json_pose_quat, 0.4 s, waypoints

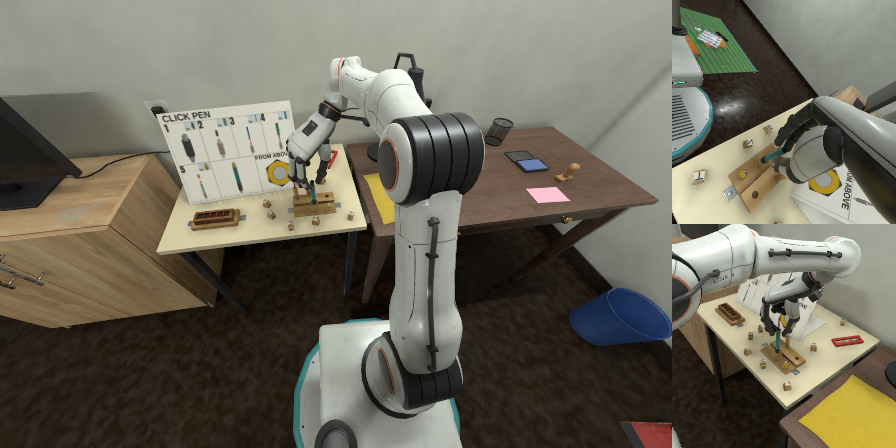R 562 184 133, 1 1 -100, -52 85 0, 18, tips 21 47 176, 34 86 178, 9 86 178, -14 57 94, -30 56 85. Base. Camera 17 151 605, 62 -5 -78, -7 -100 0
{"arm": {"position": [0.562, 0.184, 0.133], "rotation": [0.006, -0.272, 0.962, 0.004], "gripper": 0.018, "thumb": [0.021, 0.047, 0.176], "index": [0.034, 0.086, 0.178], "middle": [0.009, 0.086, 0.178], "ring": [-0.014, 0.057, 0.094], "little": [-0.030, 0.056, 0.085]}, "base": [0.000, 0.000, 0.000]}

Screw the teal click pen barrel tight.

{"arm": {"position": [0.563, 0.186, 0.132], "rotation": [-0.005, -0.334, 0.942, 0.003], "ring": [-0.014, 0.058, 0.094], "little": [-0.030, 0.055, 0.085]}}
